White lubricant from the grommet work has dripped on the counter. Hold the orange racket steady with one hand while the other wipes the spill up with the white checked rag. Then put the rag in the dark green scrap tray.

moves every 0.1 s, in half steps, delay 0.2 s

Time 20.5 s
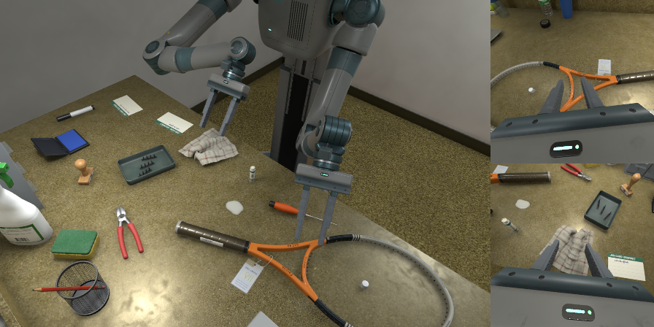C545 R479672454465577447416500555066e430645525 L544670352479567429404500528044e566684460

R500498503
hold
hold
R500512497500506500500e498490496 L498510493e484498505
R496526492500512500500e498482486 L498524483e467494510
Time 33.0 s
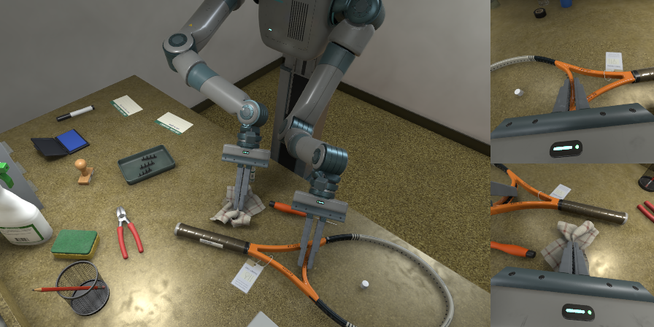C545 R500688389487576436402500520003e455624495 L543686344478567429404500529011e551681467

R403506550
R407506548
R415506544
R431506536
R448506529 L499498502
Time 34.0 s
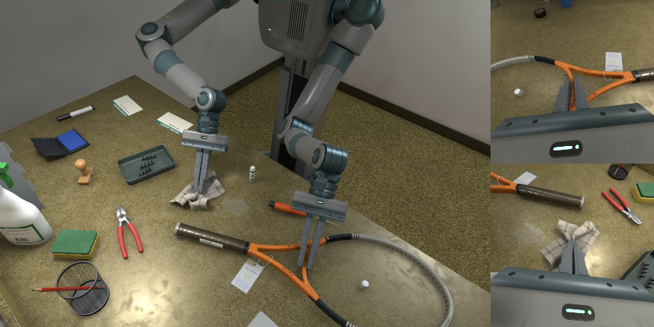C545 R473688403488576436402500519003e430624513 L543686344478567429404500529011e551681467

R488468509502502501500
R479436514500514500500
R471412518499526502500e489452494
R453404530497538500500e487450498
R434412541498544503500
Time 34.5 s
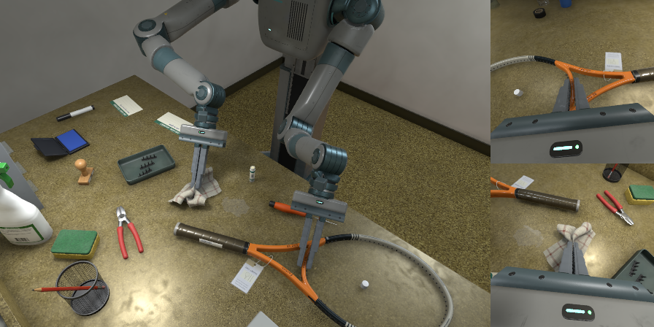C545 R470682404485576437403500524003e429622513 L543686344478567429404500529011e551681467

R414438555498546503500
R400460563498546503500
R391482568496546502500
R390490570496546502500e467500540
R392498571496546502500e470504540
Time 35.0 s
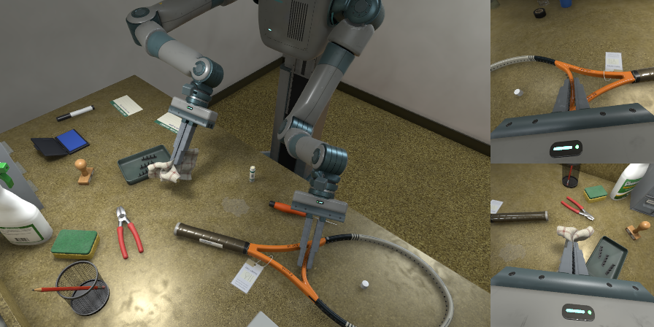C545 R454667414465575444415500553003e424614516 L543686344478567429404500529011e551681467

R396506569498546503500e475508536
R414534558498540503500e486522525
R435558544499534502500e498538516
R464570525e508542503
R484562511499510502500
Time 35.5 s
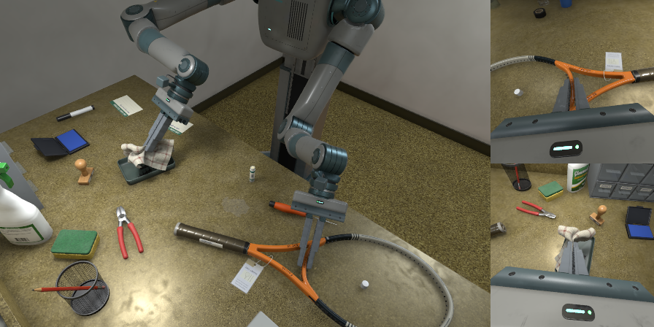C545 R431671428446573457438500578003e417617525 L543686344478567429404500529011e551681467

R499550504
R503538502 L502498501
R503524502
hold
R500502503
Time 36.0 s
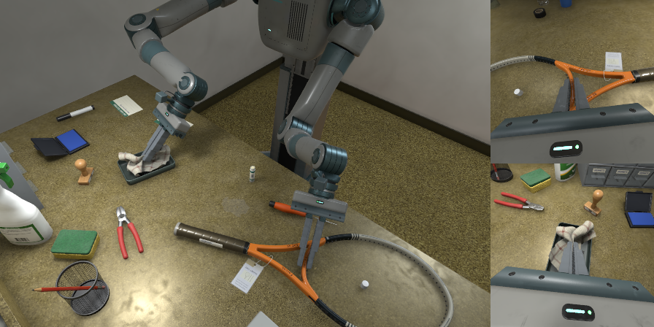C545 R429682429444572459441500581003e419623526 L543686344478567429404500529011e551681467

hold
hold
hold
R502496501500502500540 L502498501498500499533
R502496501500502500540
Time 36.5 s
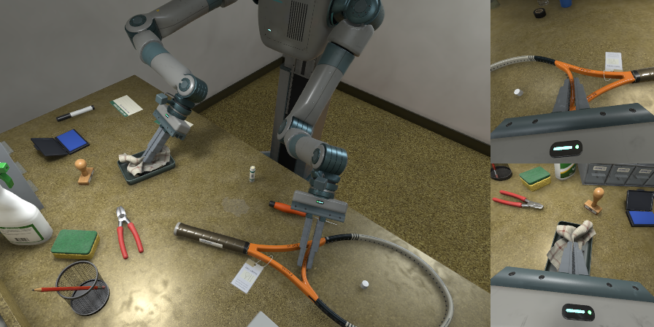C545 R429683429444572459441500581003e419624526 L543686344478567429404500529011e551681467

R502496501500500500539
R500496503500500500500
hold
R500494503 L500494503
R504480505 L502480507
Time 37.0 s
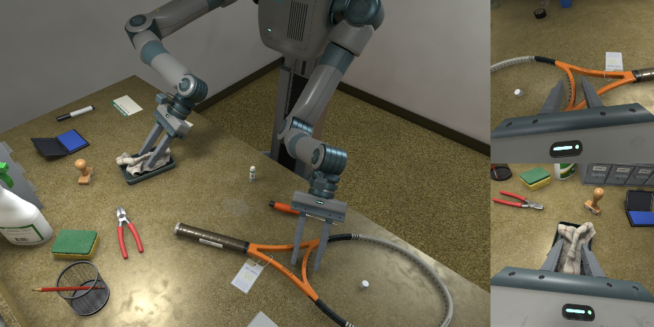C545 R429683429444572459442500581045e419624526 L543686344479567429404500529044e551681467

R508458509 L505458514
R517426518 L506426525e488482483
R524400525 L511400536e484476475
R528386536 L515386544e480470470
R528388539e486426499 L515386546e478468469
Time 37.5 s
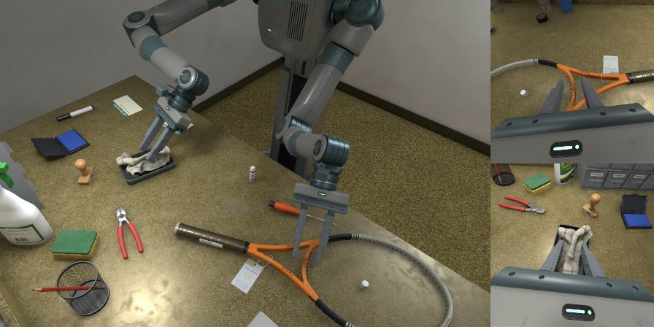C545 R430675431444572459442500581045e418621526 L544678347479567429404500529044e549680466

R524406535e487420498 L513406540e479468472
R516432525e491432498 L510432530e473468480
R510462517 L507462518e476476489
hold
hold
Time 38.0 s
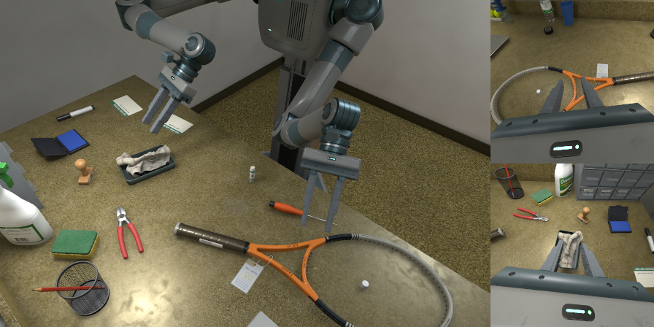C545 R435655437444572459441500581045e415606526 L546658355479567428404500529044e545674461

hold
hold
hold
R502498501
hold
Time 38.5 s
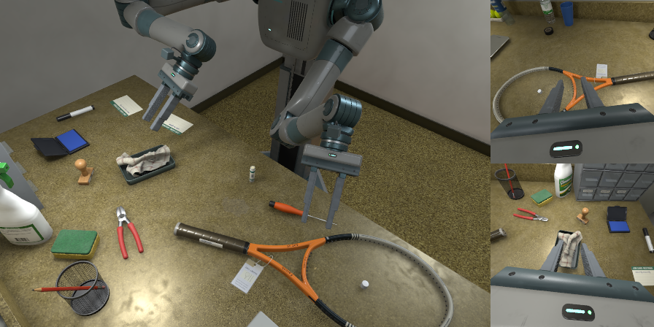C545 R436654438444572459442500581045e415604526 L546657355479567429404500529044e543672460

R502498501
hold
hold
hold
hold
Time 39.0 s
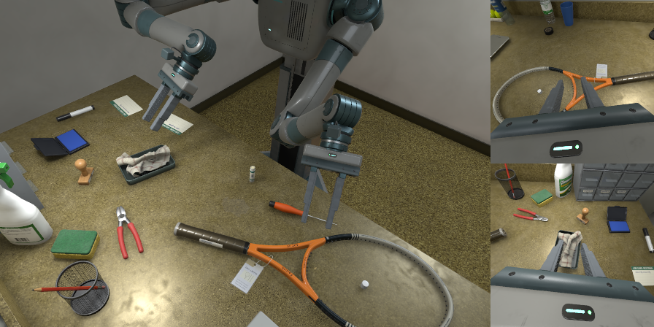C545 R436654438444572460442500581045e415604526 L546657355479567429404500529044e543672460

hold
hold
hold
hold
hold
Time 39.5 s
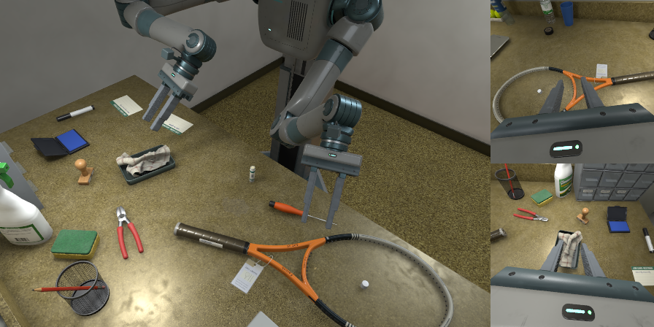C545 R436654438444572459442500581045e415604526 L546657355479567429404500529044e543672460

hold
hold
hold
hold
hold
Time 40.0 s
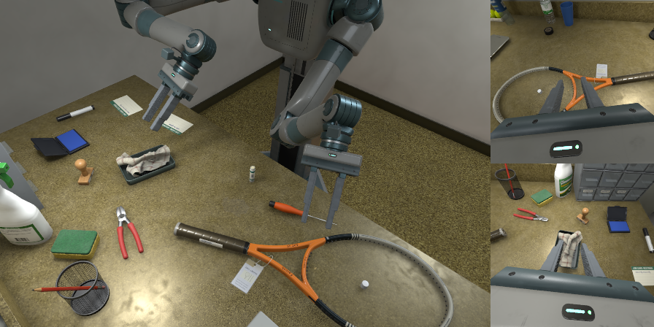C545 R436654438444572459442500581045e415604526 L546657355479567429404500529044e543672460

hold
hold
hold
hold
hold
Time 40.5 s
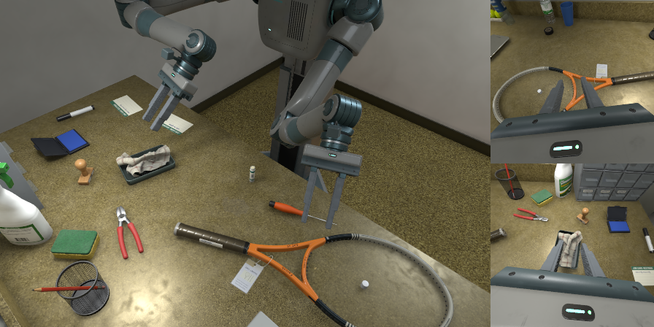C545 R436654438444572459442500581045e415604526 L546657355479567429404500529044e543672460

done
